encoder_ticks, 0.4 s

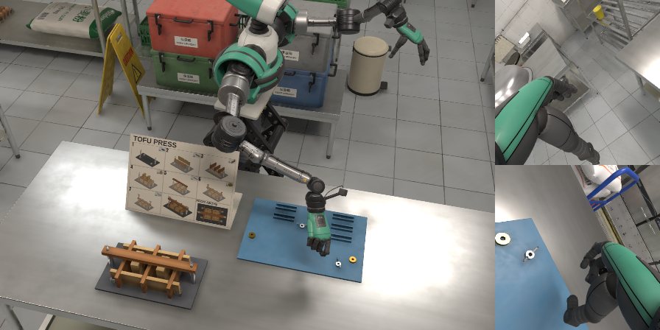R joints 78 80 -99 87 47 -61 77, 450 -586 900, -13 -8 -99, 59 -80 -1, 31, tips 15 15 109, 16 78 109, 6 43 74, -10 40 66, -21 39 59. L joints 91 21 -49 81 49 -105 42, 574 90 1275, 0 0 -100, -100 0 0, 96, tips 15 12 123, 21 -106 124, 4 -106 125, -13 -107 122, -28 -104 102. Torso joints 331. Base. Camera 612 -1699 2330, -25 68 -69, 93 36 1
2932,2958,923,3033,2588,1358,2923,31,15,15,109,16,78,109,6,43,74,-10,40,66,-21,39,59,3081,2283,1493,2975,2609,855,2524,96,15,12,123,21,-106,124,4,-106,125,-13,-107,122,-28,-104,102,331,0,0,2048

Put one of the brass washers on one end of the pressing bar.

2920,2793,916,2858,2633,1471,2913,24,16,19,107,17,72,107,6,43,75,-10,40,66,-21,39,60,3081,2283,1493,2975,2609,855,2524,96,15,12,123,21,-106,124,4,-106,125,-13,-107,122,-28,-104,102,331,0,0,2048
